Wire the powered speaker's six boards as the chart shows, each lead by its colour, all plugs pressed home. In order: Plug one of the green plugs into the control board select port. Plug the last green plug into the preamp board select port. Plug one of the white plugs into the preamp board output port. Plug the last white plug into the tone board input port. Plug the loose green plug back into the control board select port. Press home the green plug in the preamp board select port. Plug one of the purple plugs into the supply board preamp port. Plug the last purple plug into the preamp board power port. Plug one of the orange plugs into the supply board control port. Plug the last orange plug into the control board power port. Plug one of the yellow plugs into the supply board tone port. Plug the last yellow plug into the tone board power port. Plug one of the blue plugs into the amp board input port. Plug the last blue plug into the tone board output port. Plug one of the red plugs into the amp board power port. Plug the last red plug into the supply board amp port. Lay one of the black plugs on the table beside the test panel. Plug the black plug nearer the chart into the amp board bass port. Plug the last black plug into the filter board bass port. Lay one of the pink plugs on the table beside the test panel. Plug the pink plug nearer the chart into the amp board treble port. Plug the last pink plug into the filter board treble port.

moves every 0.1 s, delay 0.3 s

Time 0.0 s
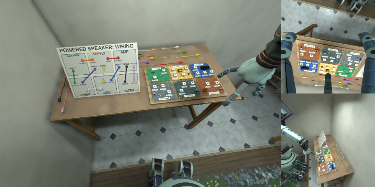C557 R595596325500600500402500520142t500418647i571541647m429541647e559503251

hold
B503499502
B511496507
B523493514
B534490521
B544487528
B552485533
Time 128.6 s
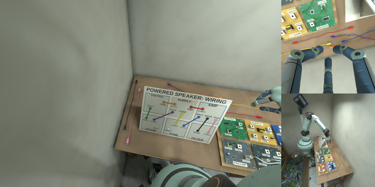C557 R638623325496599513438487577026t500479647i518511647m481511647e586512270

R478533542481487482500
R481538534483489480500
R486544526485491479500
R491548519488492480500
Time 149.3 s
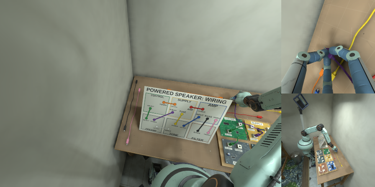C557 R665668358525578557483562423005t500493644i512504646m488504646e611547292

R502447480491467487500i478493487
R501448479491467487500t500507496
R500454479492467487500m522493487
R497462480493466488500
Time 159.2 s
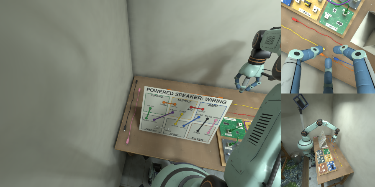C557 R639632353521593468405527516027t500478646i518511646m482511646e587540304

R494552519508493481500
R495549515507495485500
R498542509505496490500
R500533503503498494500
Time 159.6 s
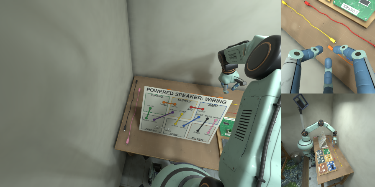C557 R637654364552584483416554511027t500478646i518511646m482511646e580548312

R500523499502499497500
R500514498
R500507498
hold
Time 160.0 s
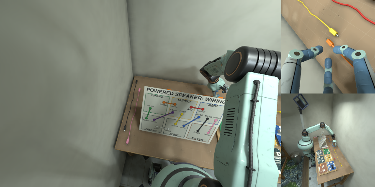C557 R636670368563577490424564511027t500478646i518511646m482511646e578559318

hold
hold
R513503499500504500500
R524507498500507500500
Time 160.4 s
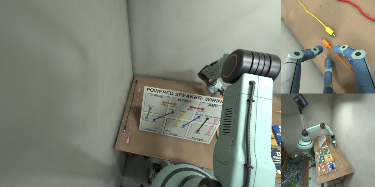C557 R636673367564577491424564511027t500478646i518511646m482511646e579559318

R522512497500506500500
R513514497500504500500
R506511498
R503507500
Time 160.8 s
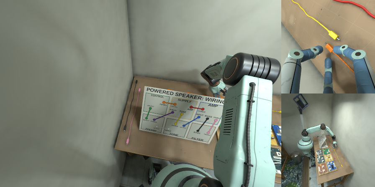C557 R643676366563577486425564516027t500478646i518511646m482511646e583565318

R502504500
hold
Ri501501501m499501501
hold
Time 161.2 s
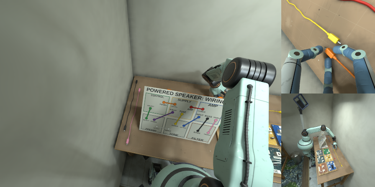C557 R645679366563577485425564518026t500478646i518510646m482510646e584568319

Rt500505500i497499501m503499501
R500501500m503498501
R500502499t500505500i496498500m504498500
Rt500505500i496498500m505498500
R500502500t500505500i496498500m505498500
R500502500t500505500i496498500m505498500
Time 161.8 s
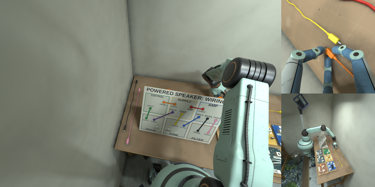C557 R645679366563577485425564518018t500483646i515508646m485508647e584568319

Rt500505500i500502500m500502500
Rt500505500
Rt500501499i496500499m505499498
Rt500503497i491496496m510496496
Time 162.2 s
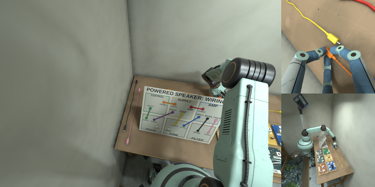C557 R645679366563577485425564518010t500489647i513506647m487505647e584568319

Rt500503497
Rt500505498i490496496m510496496
Rt500505498i490497496m510497495
hold
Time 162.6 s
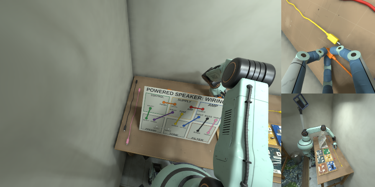C557 R645680366563577485425564518008t500490646i513505646m488505646e584568319

hold
R501498500t500507496i486495493m514495493
R501495500t500508496i485495492m515494492
R504489501502500500500i483494491m517493491
R507484502504499500500i482493490m518493490
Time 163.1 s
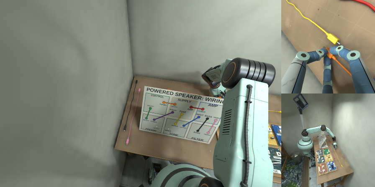C557 R645679366563577485426564518007t500491646i513505646m488504646e584568319

R511479503506498500500t500506497i481493489m519493489
R515473504507497500500t500507496i480493488m521493487
R521467505509497501500i479493487m522492487
R525461506510497502500t500507496
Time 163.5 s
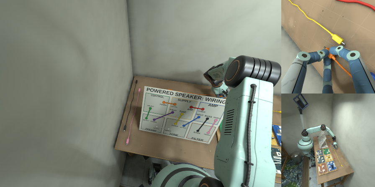C557 R647674367563577489425564519005t500494644i512504646m489504646e585562317

R529456505510497504500i478493487
R531453503511496507500
R532450500511496509500m522493487
R533448497509497511500t500506497
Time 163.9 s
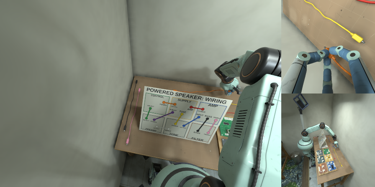C557 R657659369561579503423559524004t500494644i512504646m489504646e590549309

R533449495507498513500i478494487
R532451493506497515500m523494486
R527455489506497517500
R521462485505497517500t500505497i478495487
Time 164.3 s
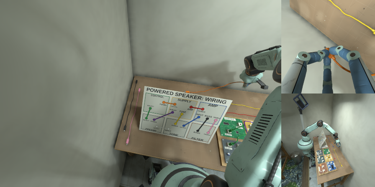C557 R671637369549586517414543528004t500495644i512504646m489504646e597538297

R513472479504497516500m522494487
R508481474504497515500
R502490469504497514500t500504498m523495486
R496500466503498513500
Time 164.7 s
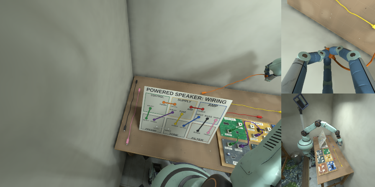C557 R681619364527593526406519528004t500495643i512505646m489504646e605536288

R490511463502498511500i477495487
R484520460501498511500t500503499
R481525458501498511500
R482527458500498512500
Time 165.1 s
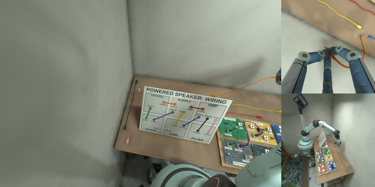C557 R680616350507595532403499525004t500495643i512505646m489504646e609532279

R487528460498497515500m524495486
R492529463497497519500
R496530466495497520500t500502499i476495486
R498532468495496520500
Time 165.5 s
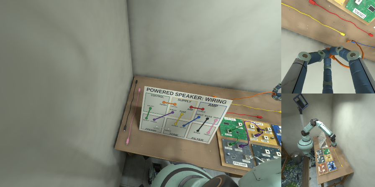C557 R672627332490594533404482522004t500495644i512505646m489504646e612530273

R501533474495496520500
R504533480494496519500
R507533485495497516500t500501499i476496486
R507532489496497514500
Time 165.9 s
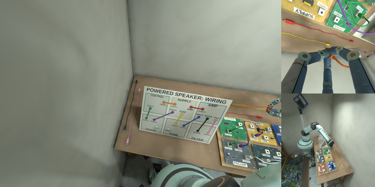C557 R670640317461588526412456519004t500495644i512505646m489504646e626546271

R504528493497498510500t500501500
R502525496498499506500t500501500m525496485
R501520498
R501516499
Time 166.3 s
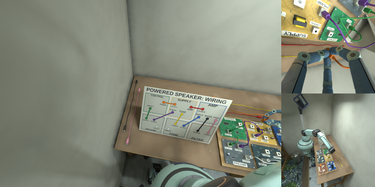C557 R671654311440578517424438518004t500494644i512505646m489504646e636569271

R501511500
R501508500
hold
hold
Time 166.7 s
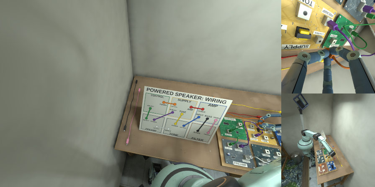C557 R672662310438576516426436519004t500494644i512505646m489504646e638577271

Ri475496485
hold
R500501500
R500504501500499501500
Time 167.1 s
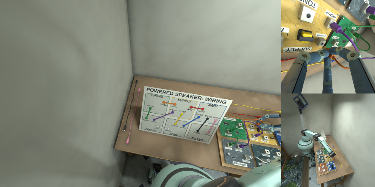C557 R672663310438577516426436519004t500494644i512505646m489504646e638578271

R500507501501498502500
R500509501
R500507500
R500506500
R500505500
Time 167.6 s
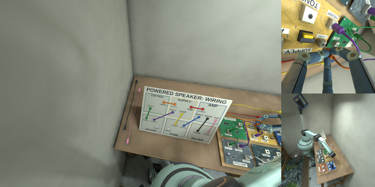C557 R672666310436575516427434517004t500494644i512505646m489504646e639582271

R500505500
R500504500
hold
hold
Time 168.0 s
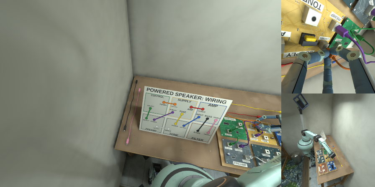C557 R672667310436575516427434517004t500495644i512505646m489505646e639584271

R499503500t500504498i468490477m533490476
Rt500506497i466489474m534489473
R500505500i468490476m533490475
R500506499t500504498i468491477m533491476
R499507499
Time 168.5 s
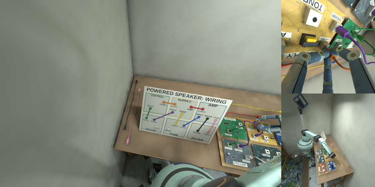C557 R672668310436575516427434517003t500495643i511505646m489505646e639584271

R499508500
R499509500
R499508500t500503499
Rt500502499
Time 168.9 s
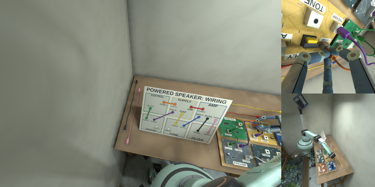C557 R672669310436575516427434517003t500496643i511505646m489505646e639586271

hold
Rt500512491i474485481m527485480
hold
R499506500t500509494i479488487m521488486
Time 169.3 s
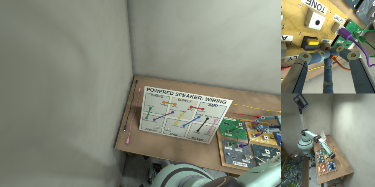C557 R673670310436575516427434517003t500497643i511507646m489506646e639586271

R499502500t500502499i492497496m508497496
R499499500t500497502i500502500m500502500
R500498500t500495502i502503500m498503500
R502496500t500493501i504504500m497504500
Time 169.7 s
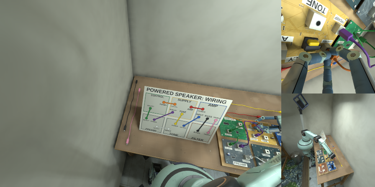C557 R672670310436575516427434517001t500499641i512505646m488504646e639586271

R504491500t500484503i507506500m493507500
R508484499t500486503i508506500
R511474498500500498500t500490503i503502501m497503501
R512465497499500496500
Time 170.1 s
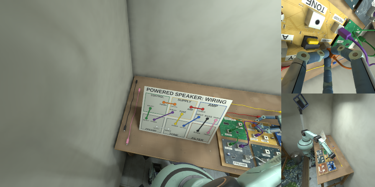C557 R673668310436575516427434517014t500490643i516509646m485508646e639585271

R511454496498500492500t500498501i498499500m501499500
R510447497497501489500
R506446498494502487500i499499500
R503451500491505486500t500499500
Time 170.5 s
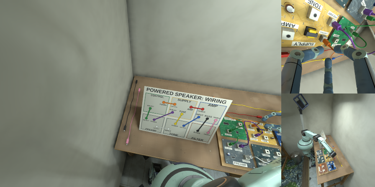C557 R678653309442580515422440518027t500480646i519511647m481511647e638575270

R500459504487510485500
R496468507484516484500
R492479510482523484500
R490486513482528484500
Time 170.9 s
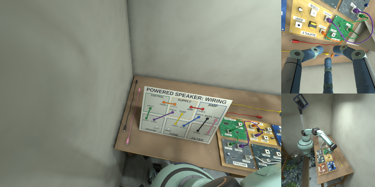C557 R681632309461592508414461532026t500479647i519511647m482510647e628550271

R490491514484531485500
R490492515486534485500
R490493515490536486500
R490495515495537488500
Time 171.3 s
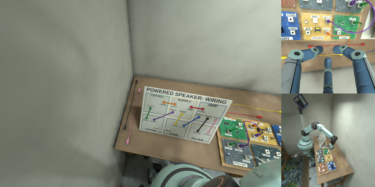C557 R677625313484599494430493571026t500479647i518511647m482510647e616537276

R489497516499538491500
R488498516501539493500
R488500516503540495500
R488501517504539496500
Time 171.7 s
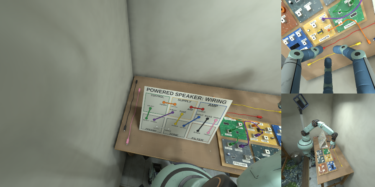C557 R673623320497599489478510597026t500479647i518511647m482510647e609532279

R488500516505539497500
R488500515505539498500
R488500516505539498500
R488500516505539499500
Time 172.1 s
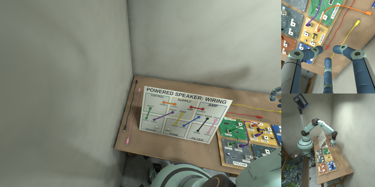C557 R668623328499600496537504593026t500479647i518511647m482510647e605529280

R488499517506539500500
R488499517506539501500
R488499516506539502500
R488500517506539503500
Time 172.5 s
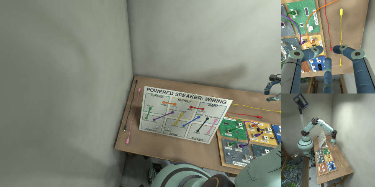C557 R663623335501600504583497556026t500479647i518511647m482510647e601527281

R489503516507538504500
R489508516508538506500
R490516515509536509500
R490525514511535513500
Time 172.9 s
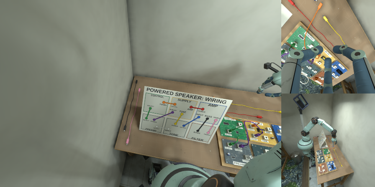C557 R657623343501599512600499500026t500479647i518511647m482510647e598525281

R491535513513533517500
R492544512514531521500
R493548512514528524500
R493549513514525524500
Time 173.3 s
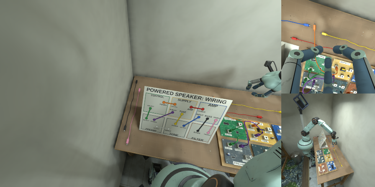C557 R653633350493596529584521450026t500479647i518510647m482510647e601528283

R494547510511521521500
R496545507509516518500
R499538503506509512500
R500531500504505507500
